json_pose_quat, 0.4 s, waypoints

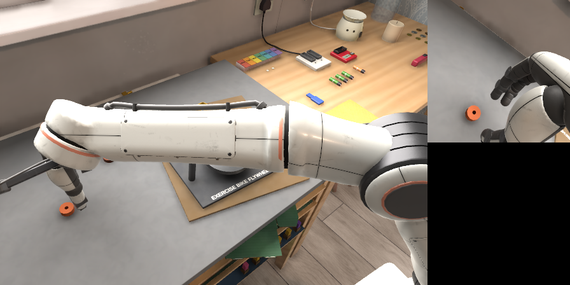R 613 501 69, 0 -1 -100, 100 10 -1, 55, tips 21 28 177, 34 104 178, 9 105 177, -14 57 94, -30 56 84. Base. Camera 125 488 641, 59 -40 -70, -50 -86 7
{"arm": {"position": [0.613, 0.501, 0.069], "rotation": [0.002, 0.672, 0.741, -0.005], "gripper": 0.055, "thumb": [0.021, 0.028, 0.177], "index": [0.034, 0.104, 0.178], "middle": [0.009, 0.105, 0.177], "ring": [-0.014, 0.057, 0.094], "little": [-0.030, 0.056, 0.084]}, "base": [0.000, 0.000, 0.000]}

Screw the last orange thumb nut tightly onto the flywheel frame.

{"arm": {"position": [0.616, 0.527, 0.057], "rotation": [-0.002, 0.627, 0.779, 0.004], "gripper": 0.056, "middle": [0.009, 0.106, 0.177]}}
